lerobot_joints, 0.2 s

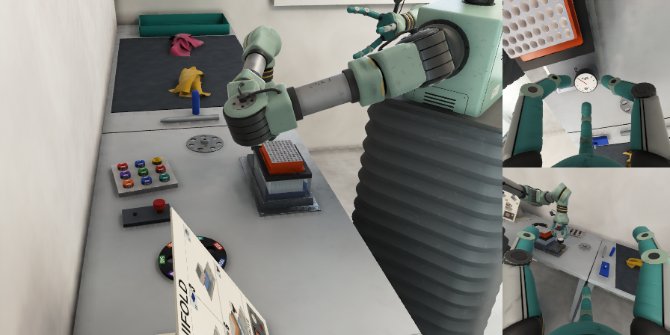R joints 8 38 21 128 -93 84 -131, 397 -210 290, 38 92 -7, 87 -38 -30, 142, tips 0 -82 147, 71 41 147, -71 41 147. L joints 60 48 -58 118 128 -136 -1, 430 243 104, 0 -1 -100, 42 91 -1, 53, tips 0 34 147, 29 -17 147, -30 -17 147. Torso joints 419. Base. Camera -301 1186 683, 54 -68 -50, -77 -64 2
{"right_j1.pos": 8.3, "right_j2.pos": 37.7, "right_j3.pos": 21.4, "right_j4.pos": 128.0, "right_j5.pos": -93.5, "right_j6.pos": 84.2, "right_j7.pos": -130.5, "right_grip.pos": 100, "right_thumb_x.pos": 0.0, "right_thumb_y.pos": -81.8, "right_thumb_z.pos": 146.7, "right_index_x.pos": 70.7, "right_index_y.pos": 40.8, "right_index_z.pos": 146.7, "right_middle_x.pos": -70.7, "right_middle_y.pos": 40.8, "right_middle_z.pos": 146.7, "left_j1.pos": 60.4, "left_j2.pos": 47.8, "left_j3.pos": -57.7, "left_j4.pos": 118.1, "left_j5.pos": 127.6, "left_j6.pos": -135.8, "left_j7.pos": -1.1, "left_grip.pos": 37, "left_thumb_x.pos": 0.0, "left_thumb_y.pos": 34.4, "left_thumb_z.pos": 146.8, "left_index_x.pos": 29.4, "left_index_y.pos": -17.3, "left_index_z.pos": 146.7, "left_middle_x.pos": -29.8, "left_middle_y.pos": -16.8, "left_middle_z.pos": 146.7, "t1.pos": 418.6, "forward.pos": 0.0, "left.pos": 0.0, "turn_left.pos": 0.0}

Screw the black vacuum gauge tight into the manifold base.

{"right_j1.pos": 8.3, "right_j2.pos": 37.7, "right_j3.pos": 21.4, "right_j4.pos": 128.1, "right_j5.pos": -93.5, "right_j6.pos": 84.2, "right_j7.pos": -130.5, "right_grip.pos": 100, "right_thumb_x.pos": 0.0, "right_thumb_y.pos": -81.8, "right_thumb_z.pos": 146.7, "right_index_x.pos": 70.7, "right_index_y.pos": 40.8, "right_index_z.pos": 146.8, "right_middle_x.pos": -70.7, "right_middle_y.pos": 40.8, "right_middle_z.pos": 146.8, "left_j1.pos": 60.3, "left_j2.pos": 47.8, "left_j3.pos": -57.7, "left_j4.pos": 118.2, "left_j5.pos": 127.6, "left_j6.pos": -135.7, "left_j7.pos": -1.1, "left_grip.pos": 37, "left_thumb_x.pos": 0.0, "left_thumb_y.pos": 34.4, "left_thumb_z.pos": 146.8, "left_index_x.pos": 30.4, "left_index_y.pos": -17.3, "left_index_z.pos": 146.7, "left_middle_x.pos": -30.0, "left_middle_y.pos": -17.6, "left_middle_z.pos": 146.1, "t1.pos": 418.6, "forward.pos": 0.0, "left.pos": 0.0, "turn_left.pos": 0.0}
